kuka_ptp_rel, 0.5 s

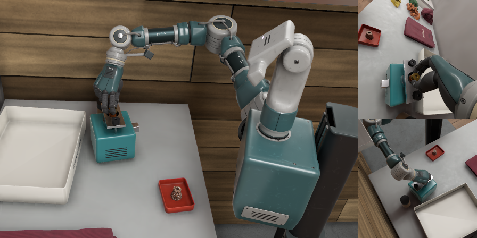R joints 119 61 -123 86 -40 72 106, 520 -261 174, -2 0 -100, 7 100 0, 18, tips 15 32 124, 24 65 125, 5 65 125, -10 43 56, -22 42 51. Torso joints 623. Base. Camera 183 781 953, 9 -80 -59, -98 -19 11

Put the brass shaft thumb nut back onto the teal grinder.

PTP_REL {A1 -7.62, A2 -9.17, A3 5.84, A4 -12.70, A5 4.25, A6 20.11, A7 -27.16}
GRIP(30.2)
SET_thumb({thumb_x 0.1, thumb_y -6.8, thumb_z 0.2})
SET_index({index_x -0.7, index_y 6.1, index_z 0.3})
SET_middle({middle_x -0.1, middle_y 5.6, middle_z 0.5})
SET_ring({ring_x 0.2, ring_y -3.3, ring_z 3.2})
